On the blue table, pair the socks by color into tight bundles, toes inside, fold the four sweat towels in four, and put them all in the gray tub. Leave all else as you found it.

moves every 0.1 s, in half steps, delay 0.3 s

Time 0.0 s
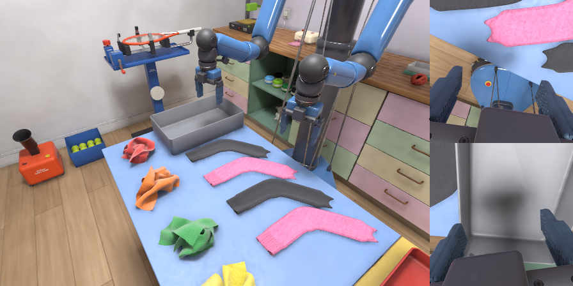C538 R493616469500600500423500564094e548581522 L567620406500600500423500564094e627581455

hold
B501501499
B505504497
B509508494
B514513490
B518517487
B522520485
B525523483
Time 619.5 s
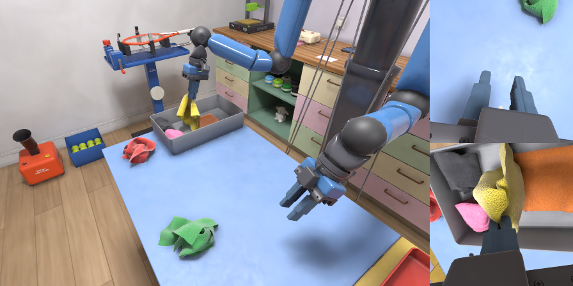C538 R475613469477596485580527554002e563583484 L541621334448585487476500597028e632584392

hold
hold
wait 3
R497482497497500506500 L500496506500506503500
R494462492495500509500 L500492511499510507500
R493452490492500511500 L503488514499514513500
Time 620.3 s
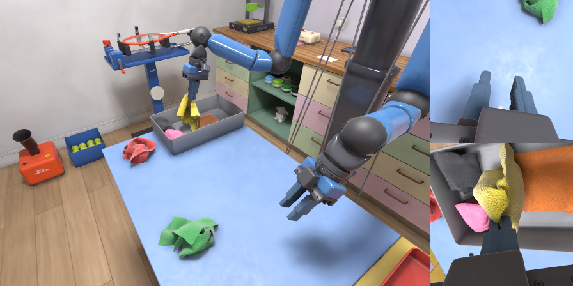C538 R475613469477596485580527554002e563583484 L541621334448585487476500597028e632584392

R491444489492500514500 L503488517500518514500
R490440487490500516500 L502486518500518514500
R490438485489500514500 L499486518499518516500
R488440486489500514500 L499488518499520516500
R490444485490500516500 L499488518499520516500
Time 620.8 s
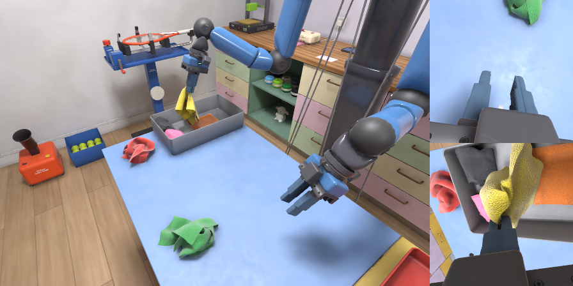C538 R473602467468592479576539552002e563583484 L541618338439579494489499599028e635584395

R493450485492500514500 L499488518499518513500
R497458483492498511500 L502490518500516511500
R504466476492496511500 L500492517502514510500
R511470466493496510500 L499492516502514510500
R518470456496496510500 L499490516502514510500
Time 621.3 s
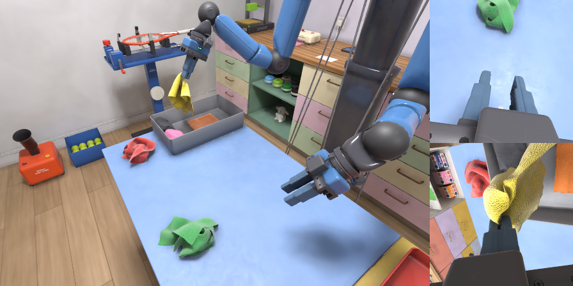C538 R470586462456585470570553548002e561583484 L541615343429570505507500600028e637584398

R523470450496494510500 L499492516502512507500
R529474441495494509500 L499494516502512507500
R531478439495496509500 L499494516502514507500
R533480437495496509500 L499494513502512507500
R534484436495494509500 L499492513502510507500
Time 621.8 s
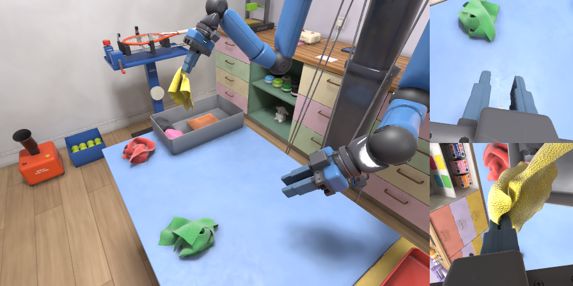C538 R475578451449578464562562548002e565584483 L541612347425564515520500598028e638584398

R531490439495494509500 L499494513502510507500
R530492443495494509500 L497496511502510507500
R529496444496492507500 L497496509503508506500
R529498444499490504500 L497498509501508504500
R530500443501488504500 L497498509500508503500
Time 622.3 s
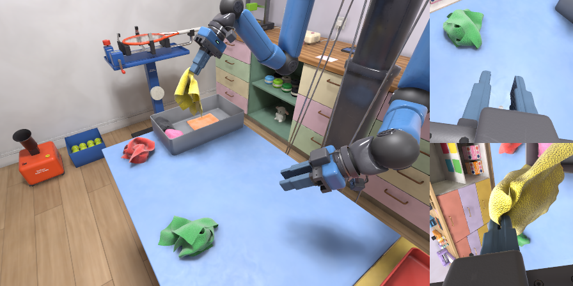C538 R485574432444571457554570547002e571584483 L540611351422558525531500595028e637584397

R530500440501488504500 L497498509503508503500
R530500440501488504500 L497498509503508503500
R530500440501488504500 L497498506501508504500
R531500441501488504500 L497496506501508504500
R530500443501488504500 L497498506500506503500
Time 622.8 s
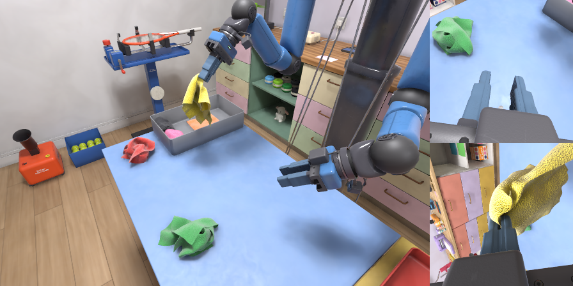C538 R493573416446569452545572553002e572584482 L540610353423555532538500592028e636584396

R527500446501490504500 L499498507500506503500
R527500449500490503500 L499498507503506503500
R526498453500490503500 L499498504501506501500
R523498459500490503500 L499498504500504503500
R519500466500492503500 L499498504500504503500
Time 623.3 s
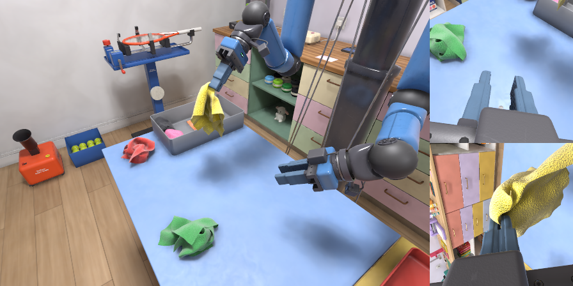C538 R500574401448568449537572558002e570584479 L539610355423552537544500590028e635584395

R515500473500494503500 L499500504501504501500
R508500486
R501498496
hold
hold
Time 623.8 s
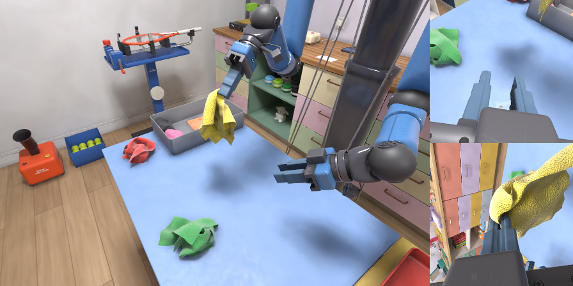C538 R506574391450567445531573561002e570584476 L538610356424550541547500588028e634584394

hold
hold
hold
hold
hold
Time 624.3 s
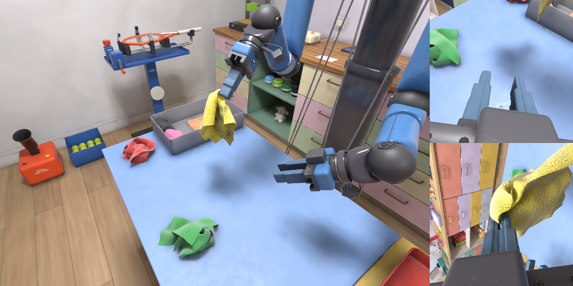C538 R506574391450567445531573561002e569583476 L538610356424550541547500588028e634584394

hold
hold
hold
hold
hold
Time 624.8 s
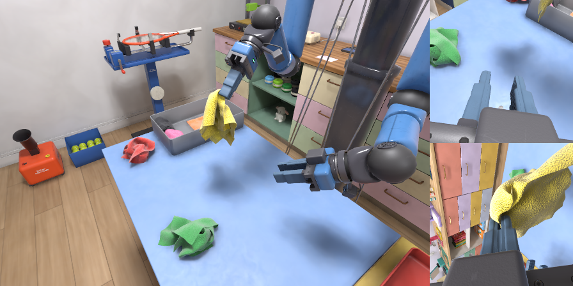C538 R506574391450567445531573561002e569583476 L538610356424550541547500588028e634584394

hold
hold
hold
L493500510503504506500
L485502519509508511500
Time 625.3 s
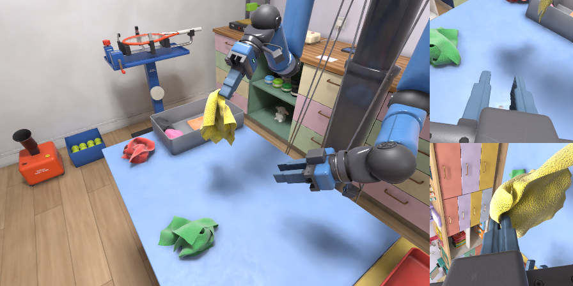C538 R506574391450567445531573561002e569583476 L538610356424550541547500588028e634584394

L478502523510512515500
R500500500 L476504527512514517500
L474504530513514518500
L471504533515514520500
L472504534516514521500
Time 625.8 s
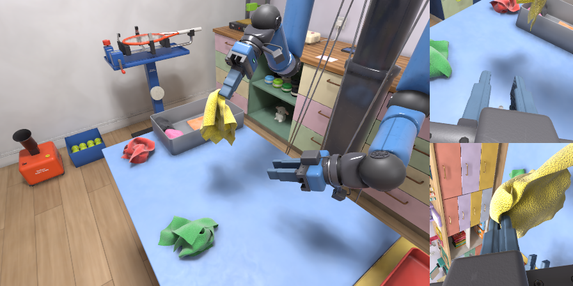C538 R506574391450567445531573561002e569583476 L534610361423539551555499584028e632584392

L472504534515516522500
L471506536515514520500
L470506535514514517500
L470504537516514518500
L467504540517514517500
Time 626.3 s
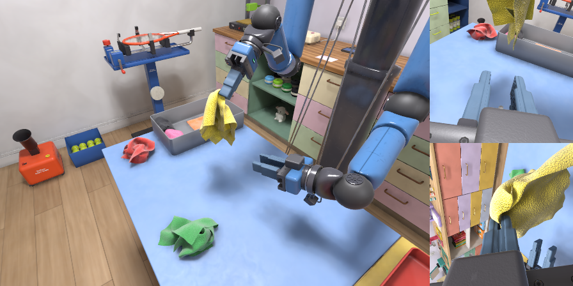C538 R506574391450567445531573561002e569583476 L526612371426515565566499575028e625583386

L467506540517512517500
L468506539517512517500
L474504533514510514500
L479504524510508510500
L489504514
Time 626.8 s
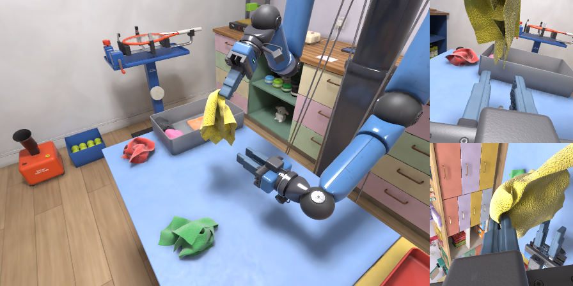C538 R506574391450567445531573561002e569583476 L516613383435489576576500565028e611579378

L497500506501502501500
hold
hold
hold
R499494499 L497498500501496501500
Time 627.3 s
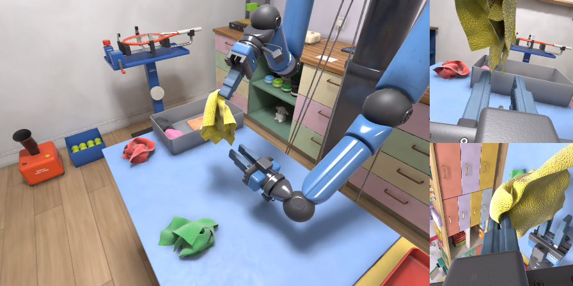C538 R506574391450567445531573561002e569583476 L514614385438484577578500563028e604576375

R500490497499500501500 L494494503504494504500
R501488496497500503500 L493492504506492506500
R500486494 L492492503506490506500
R500482494497500503500 L490490504507490507500
R500482494497500503500 L490488504507490507500
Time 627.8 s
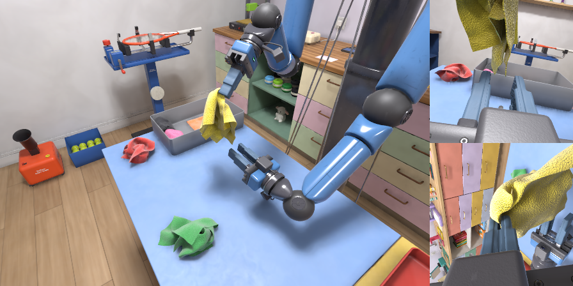C538 R506572391449566444531574560002e569583475 L512613386435480574575501566028e605577376

R498482493497500503500 L490490504507490507500
R498482493497500503500 L489490506507490510500
R500482494497500503500 L489488506507488510500
R500480494497500503500 L489488506507488507500
R500480494497500503500 L490490504507488507500
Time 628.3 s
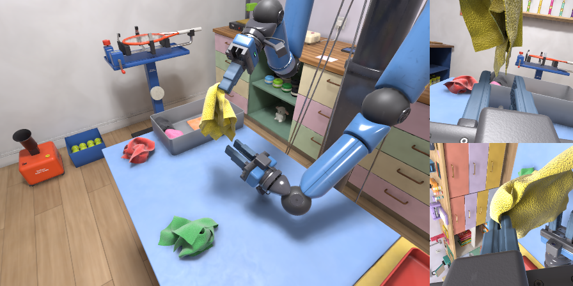C538 R505567388448563443529576558002e568583473 L509610387430469565567501574028e605577379

R498482493497500503500 L492490503507490507500
R498484493497500503500 L492492506507490507500
R500484494497500503500 L490492504507490507500
R499486496 L492492503506492506500
R500490497497500500500 L494492503504494504500
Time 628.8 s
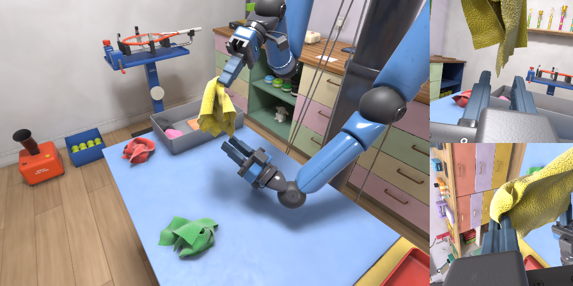C538 R505562387446560441527579556002e566582470 L506607388426460554559500581028e604577381

R501494499 L497496503503496503500
R500496500499500501500
R500498500
hold
hold
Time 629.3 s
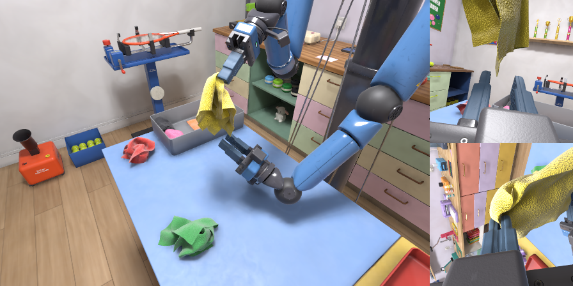C538 R505560386445559440526580554002e566582469 L505606389425457550556500583028e603577382

hold
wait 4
L494494503
L489490506
L486490509
L483488509
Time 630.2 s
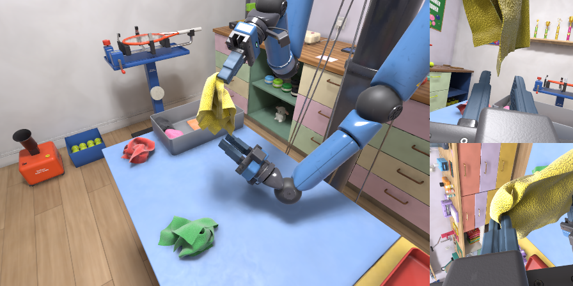C538 R505560386445559440526580554002e566582469 L505606389425457550556500583028e603577382

L482486510
L480484512500500503500
L482486510
L483488509
L485488507
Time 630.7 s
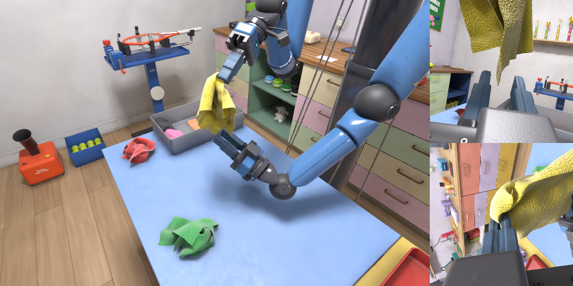C538 R505560386445559440526580554002e566582469 L500602392425456550556500583028e601576383

L486490506
L493494504
hold
hold
hold
